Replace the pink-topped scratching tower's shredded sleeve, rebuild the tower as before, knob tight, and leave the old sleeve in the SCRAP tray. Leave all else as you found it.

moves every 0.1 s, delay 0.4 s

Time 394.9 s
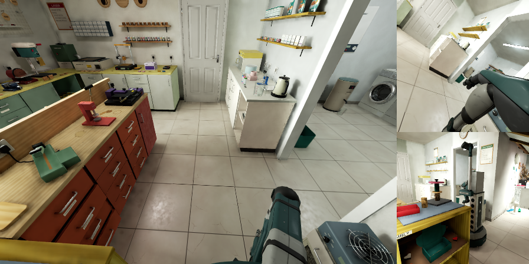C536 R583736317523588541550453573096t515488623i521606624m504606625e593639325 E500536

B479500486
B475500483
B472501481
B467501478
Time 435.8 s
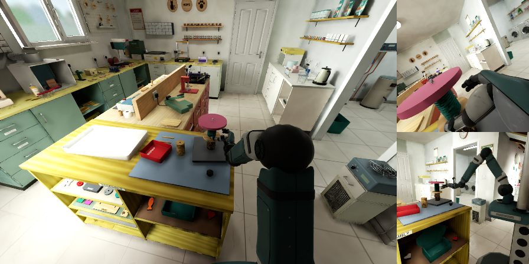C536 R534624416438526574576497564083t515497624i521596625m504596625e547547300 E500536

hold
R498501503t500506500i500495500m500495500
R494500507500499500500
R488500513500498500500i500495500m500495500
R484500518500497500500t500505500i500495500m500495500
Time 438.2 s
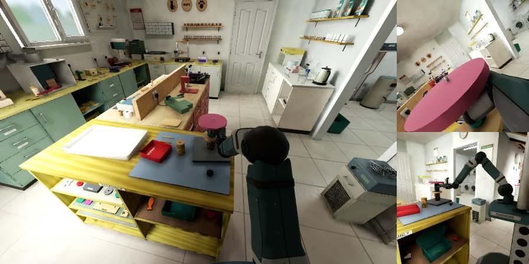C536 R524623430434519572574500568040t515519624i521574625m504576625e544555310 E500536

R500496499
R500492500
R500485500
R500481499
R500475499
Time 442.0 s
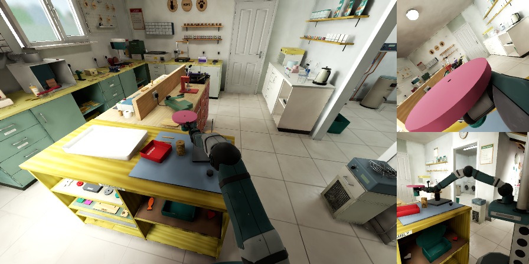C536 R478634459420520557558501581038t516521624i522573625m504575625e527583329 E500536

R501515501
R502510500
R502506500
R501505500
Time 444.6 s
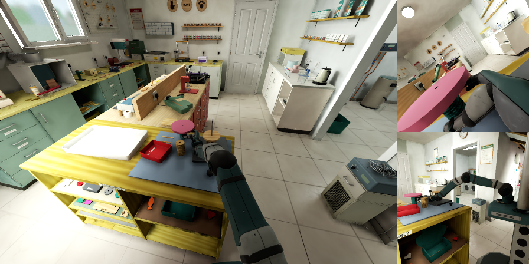C536 R485655457422520559561501579088t515495624i522598625m504598625e527595334 E500536

R503485468496502524500
R503483465496502528500
R502483462496502529500
R502483461495501528500
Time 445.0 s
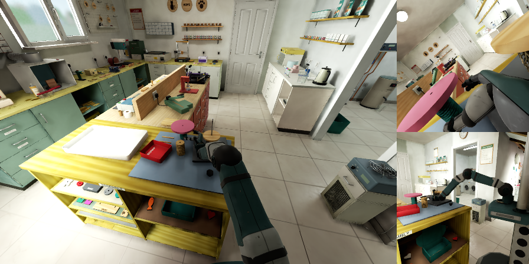C536 R490653450422514561563509577088t515495624i522598625m504598625e529587331 E500536

R505485460495501527500
R507487460495501525500
R510491461495501519500
R514495461495501514500
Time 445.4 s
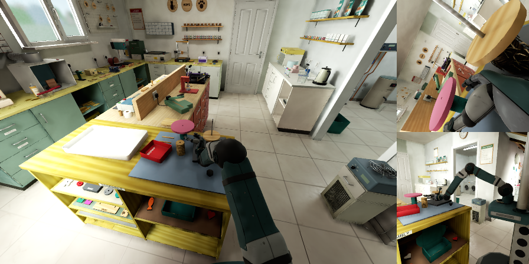C536 R492645436424487564557537574088t515495624i522598625m504598625e529576326 E500536

R520500463496502507500
R524503466497503500500
R528504470497503495500
R532502474496504491500
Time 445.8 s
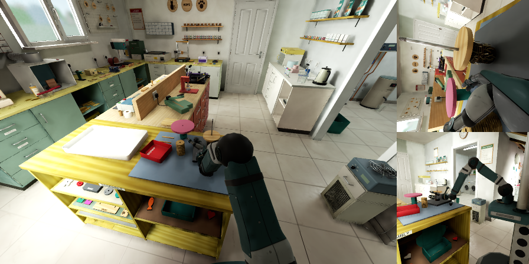C536 R496639419434468567541560569088t515495624i522598625m504598625e530565318 E500536

R533499480496504489500
R532497487497504488500
R526501497498503486500
R521507507500501484500
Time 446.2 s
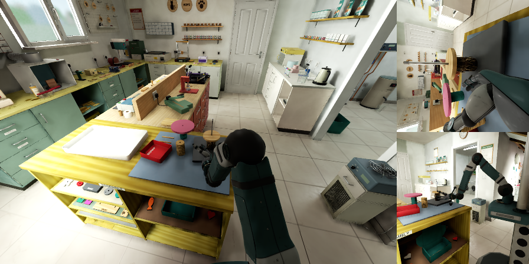C536 R507639404438470572542565564088t515495624i522598625m504598625e534558312 E500536

R520513516502500479500
R521515522505500474500
R523514526506499471500
R524510528506500471500
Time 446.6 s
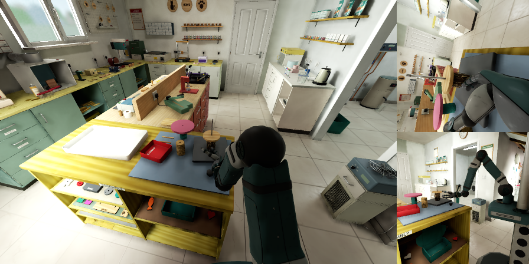C536 R520640398437484576556559558088t515495624i522598625m504598625e540552307 E500536

R521505527504499474500
R515502525502499478500
R509500519501499484500
R506499512500499490500
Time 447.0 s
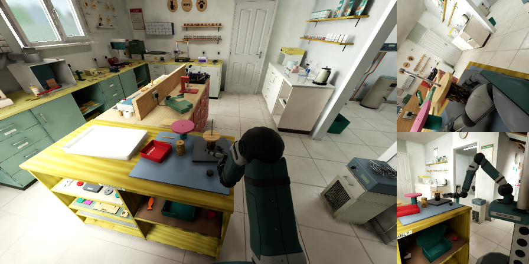C536 R528646407435504576573531561088t515495624i522598625m504598625e544558313 E500536

R503499505
R501499501500500499500
hold
hold
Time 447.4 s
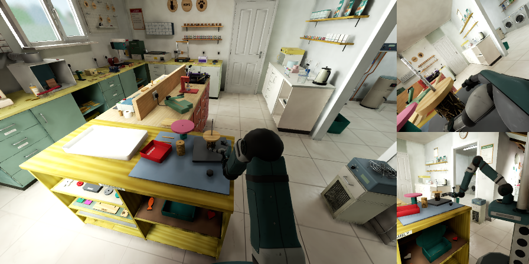C536 R534648418438521575577503563088t515495624i522598625m504598625e547562318 E500536

R498500503t500507500i499495500m500495500
R494500507500499500500
R488500513500498500500i500495500m500495500
R483499518500497500500t500506500i500495500m500495500
R481500520500497500500t500506500i500495500m500495500
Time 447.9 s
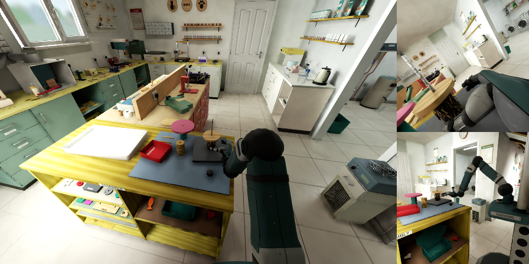C536 R535648419438524575577500564088t515495624i522598625m504598625e547562318 E500536

R482500520500497500500t500506500i500495500m500495500
R486499515t500506500i500495500m500495500
R491500509500499500500t500505500i500495500m500495500
R496499504t500505500i500495500m500495500
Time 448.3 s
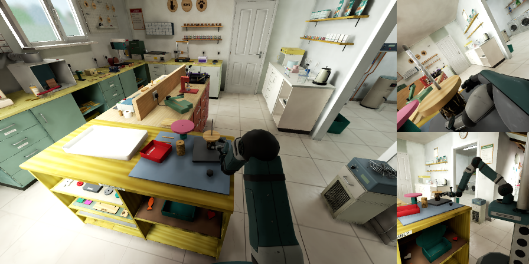C536 R530648424436524573575500566075t515503624i521592625m504593625e545564320 E500536

Rt500505500i500495500m500495500
R500500500500500500500i500495500m500495500
Rt500504500i500495500m500495500
Rt500504500i500495500m500495500
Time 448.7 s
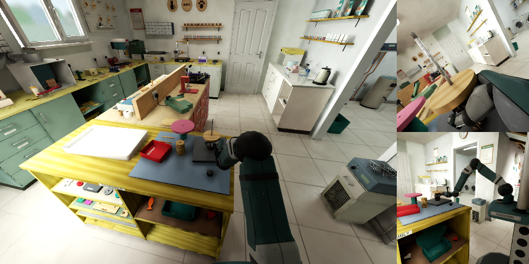C536 R524648431434524571573500568061t515510624i521586625m504587625e543567322 E500536

Rt500504500i500495500m500495500
Rt500503500i500495500m500495500
Rt500503500i500495500m500495500
Rt500503500i500495500m499500500
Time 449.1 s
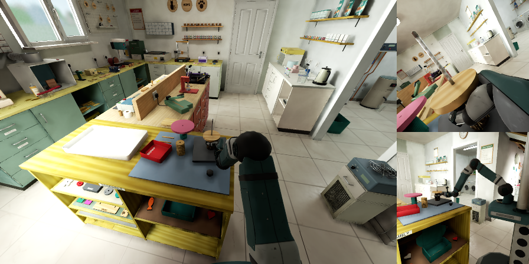C536 R524648431434524571573500568051t515514624i521580625m504581625e543567322 E500536

Rt500504500i501500500
Rt500507499i500495499m500496499
Rt501515497i500490498m500492498
Rt501522494i499484496m501489497
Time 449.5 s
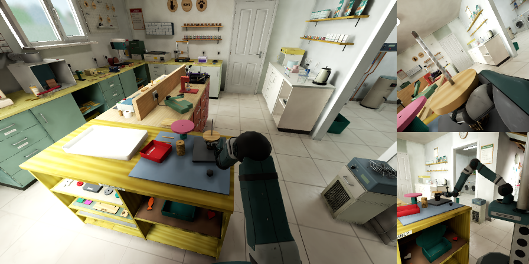C536 R524648431434524571573500568041t515518624i521573626m504576626e543567322 E500536

Rt501521495
Rt501521495i499484496m500490497
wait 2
R500496500
R500491500
R500486500
R500482500
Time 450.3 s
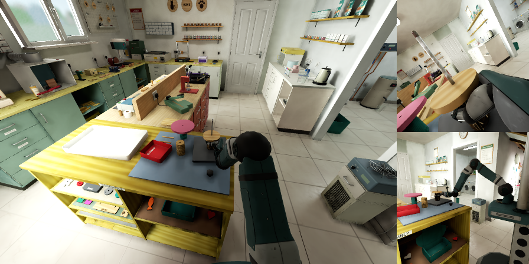C536 R524648431434524571573500568036t515522624i521571625m504574625e543567322 E500536

R500476500
R500469500
R500465500
R500464500
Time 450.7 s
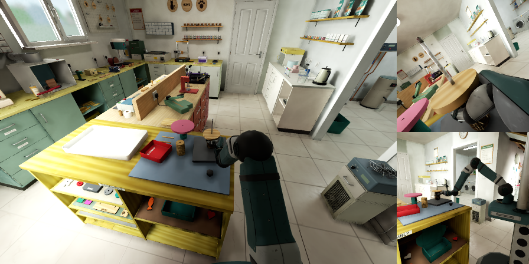C536 R523644431434524571573500568036t515522624i521571625m504574625e543565321 E500536

R500464500
R500463500
R500463500
R500463499
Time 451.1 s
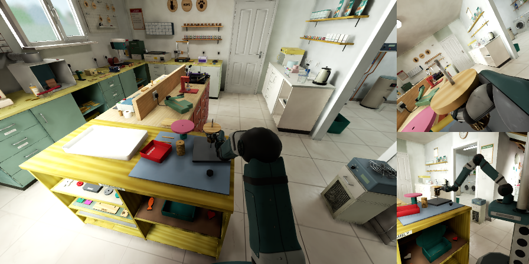C536 R523631431434524571573500568036t515522624i521571625m504574625e543559314 E500536

R500464499
R500464500
R500464500
R500463500
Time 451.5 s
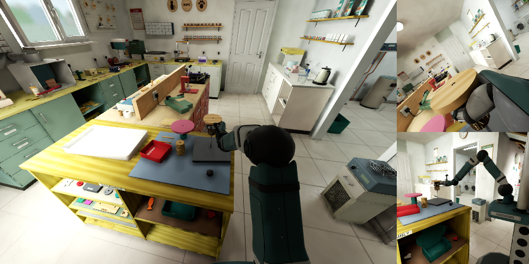C536 R523615431434524571573500568036t515522624i521571625m504574625e544552306 E500536

R500466499
R500470500
R500479500
R500487500
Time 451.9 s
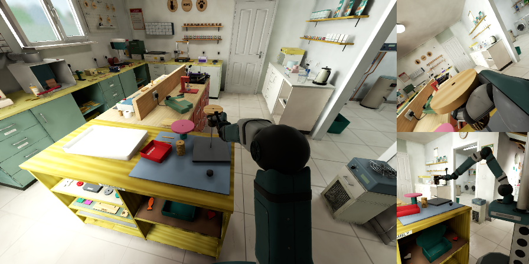C536 R523598431434524571573500568036t515522624i521571625m504574625e545546297 E500536

R500494500
hold
hold
hold
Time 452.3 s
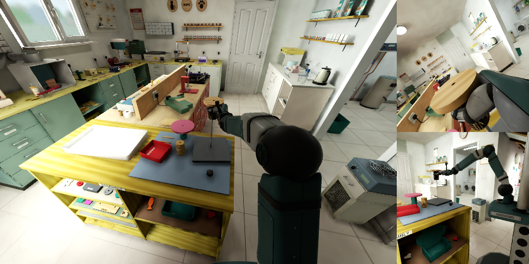C536 R523588431434524571573500568036t515522624i521571625m504574625e545544293 E500536

R496499499500499500500
R489498498500498500500
R479498497500497500500
R470500496500495500500
R460506496500493500500
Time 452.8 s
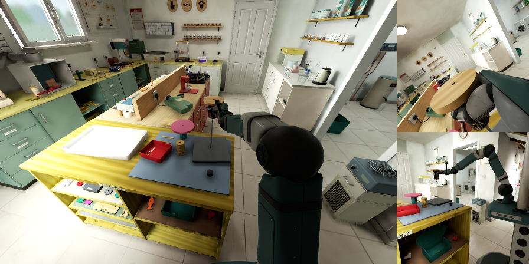C536 R523588431434524571573500568036t515522624i521571625m504574625e545544293 E500536

R453513495500492500500
R451521494500492500500
R451526494500492500500
R452529494500492499500
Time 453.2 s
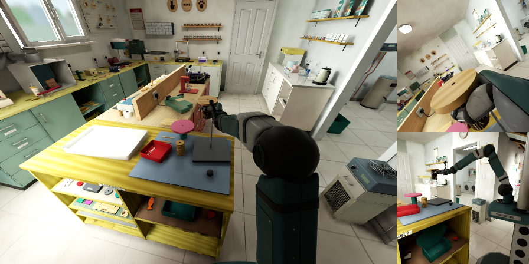C536 R513588430429524567569500573036t515522624i521571625m504574625e543544293 E500536

R452530494500492499500
R453530494500493500500
R453530495500493501500
R453530495500493500500
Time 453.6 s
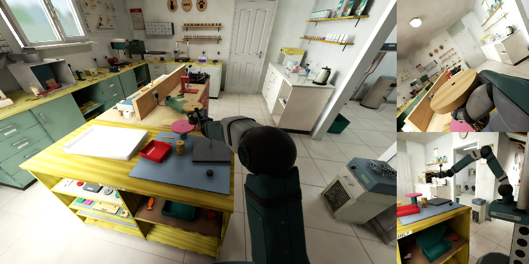C536 R492598427422524558560500580036t515522624i521571625m504574625e538546297 E500536

R453531494500493500500
R454531493500493500500
R454531494500493500500
R455531494500493500500
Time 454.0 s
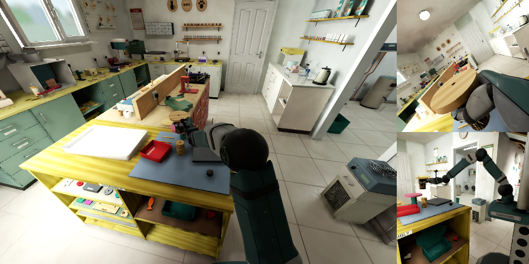C536 R472611425416524549551500586035t515522624i521571625m504574625e530552304 E500536

R455532494499494500500
R455532494500494500500
R457532494500494500500
R464531495500495500500
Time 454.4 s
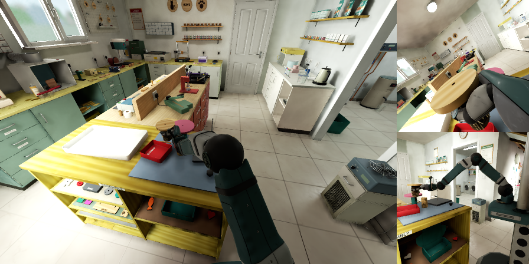C536 R452625422412524540542500591035t515522624i521571625m504574625e521561311 E500536

R473529496500496500500
R485526498
R495522499
R499516500
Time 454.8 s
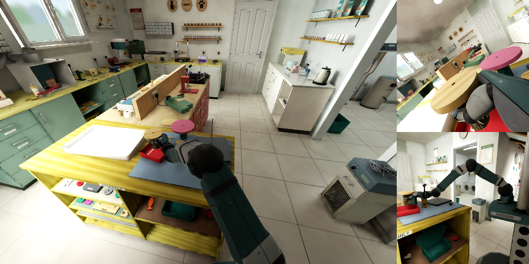C536 R433639419409525532533500594035t515522624i521571625m504574625e511573316 E500536

R500510500
R500506500
R501504500
Rt503521495i499486497m501490498
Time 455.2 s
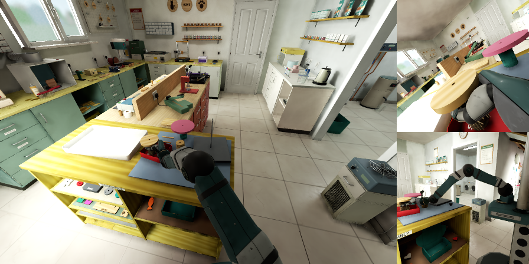C536 R427650418408524530531500595035t515522624i521571625m504574625e505583319 E500536

R501502500
R500502500
hold
Rt501516497i500489498m500493498
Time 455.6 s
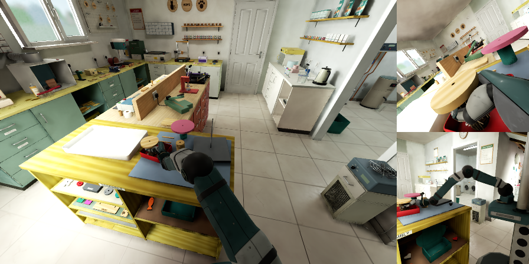C536 R427652419408524530531500595035t515522624i521571625m504574625e505585320 E500536

R500501500t500505499i500496499m500498499
R500500500t500499500i500501500m500501500
Rt500497500i500503500m500503500
Rt500496500i500505500m500505500
Rt500483500i500519500m500517500
Ri500517500m500514500
Rt500488500i500512500
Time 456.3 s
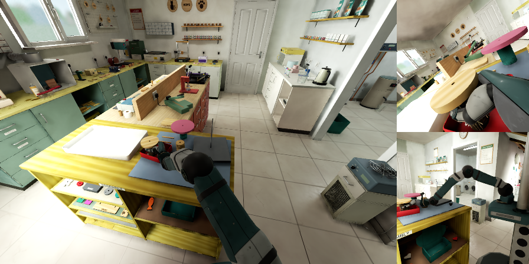C536 R427652419408524530531500595038t516520624i521572625m504574625e505585320 E500536

hold
R501500499t500496500i500504500m500504500
R506500497t500496500m500504500
R514499495500501500500
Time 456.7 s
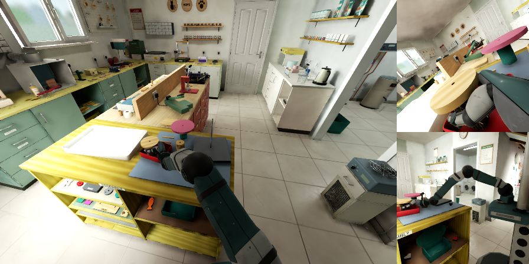C536 R427652419408525530531500595069t516505624i521589625m504589626e505585320 E500536

R524499492500502500500
R531500490500503500500
R529497488500503499500
R523494485
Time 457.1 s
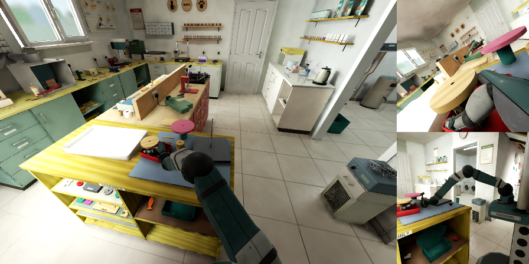C536 R428652418408525530531500595077t515501624i521593625m504593625e505585319 E500536

R523488477502501498500
R526484469
R529488464501501499500
R530496465
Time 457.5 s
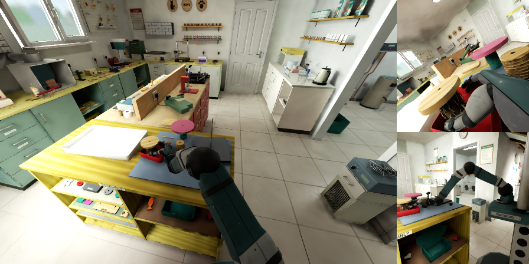C536 R439652414409525533534500594079t515500624i521594625m504594625e510577318 E500536

R534503472500503500500
R540506480499505501500
R546506490499507501500
R549506500499508501500
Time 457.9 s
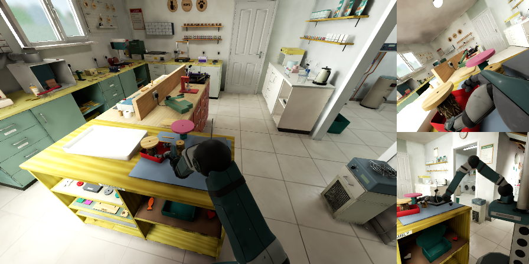C536 R453646400410526536536497593079t515500624i521594625m504594625e516563311 E500536

R545507514499509501500
R538508525499508500500
R528507535499507499500
R519506539499506499500
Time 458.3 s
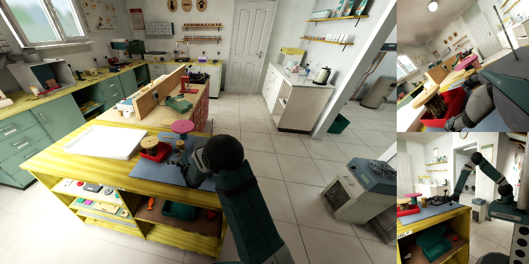C536 R468648394413526541542498591079t515500624i521594625m504594625e521560309 E500536

R511505532
R506503520499502500500
R503500510
R502500503
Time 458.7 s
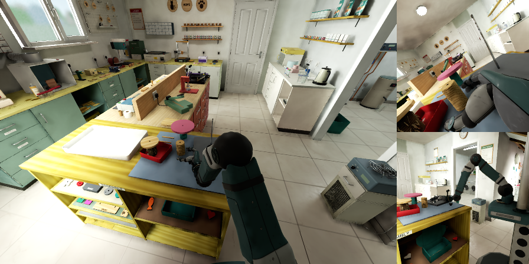C536 R485652406419527552553499585079t515500624i521594625m504594625e528564316 E500536

hold
hold
hold
R497500502t500507500i500494500m500495500
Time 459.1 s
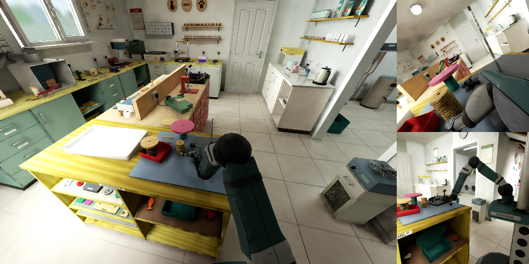C536 R487653413420527553555500583079t515500624i521594625m504594625e528566318 E500536

R493500505500499500500
R487500508500498499500t500507500m500495500
R482500511500498500500t499506500i500494500m500495500
R479500513500497500500t499506500i500494500m500495500
R480500513t500505500i500494500m500495500
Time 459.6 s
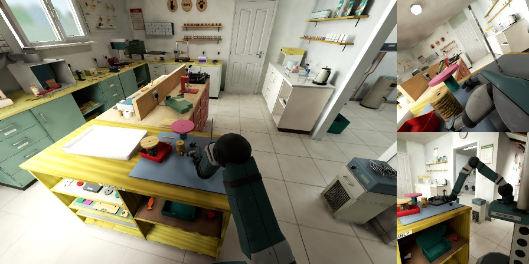C536 R486653414420527553555500583074t516502624i521591625m504592625e528566318 E500536

R485499509500498500500t500505500i500495500m500495500
R491500505t500504500i500495500m500495500
R496500503t500504500i500495500m500495500
Rt500504500i500495500m500495500
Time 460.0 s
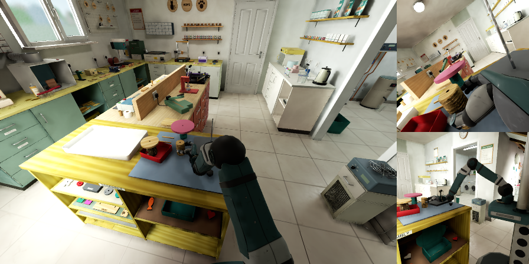C536 R479653419418528550552500585060t515510624i521584625m504586625e525569319 E500536

Rt500504500i500495500m500495500
Rt500504500i500499500m500495500
Ri500497500m500498500
Rt501517497i500490498m500495498
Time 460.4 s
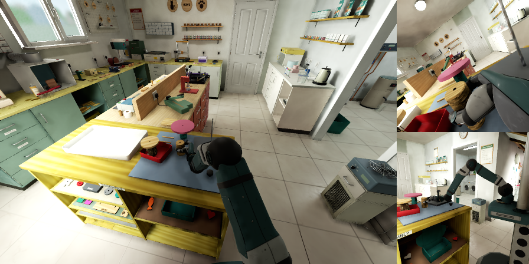C536 R475653421417528549551500586048t515515624i521577625m504579626e523571320 E500536

Rt502529493i500482496m500491497
Rt503533491i499480495m500490497
Rt503533491i499479495m500488497
Ri499478495
hold
R500497500
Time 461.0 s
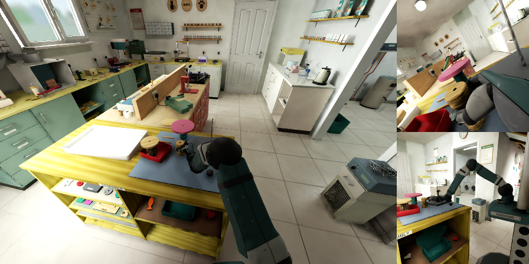C536 R475653421417528549551500586043t515518624i521575625m504577625e523571320 E500536

R500495500
R500491499
R500489499
R500490500
R500493500
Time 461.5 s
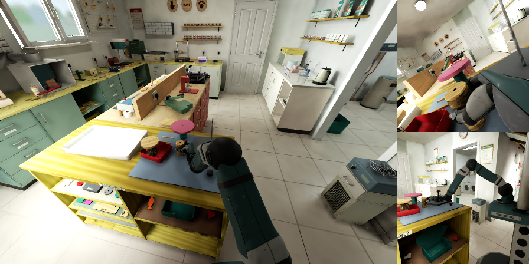C536 R475653421417528549551500586042t515517624i521574625m504576625e524571320 E500536

hold
hold
hold
R503496500
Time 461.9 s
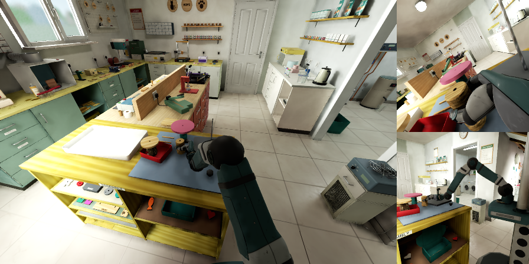C536 R475649421417528549551500586042t515517624i521574625m504576625e524568319 E500536

R506490501500501500500
R511480502500502500500
R516472503500503500500
R521463503500503500500
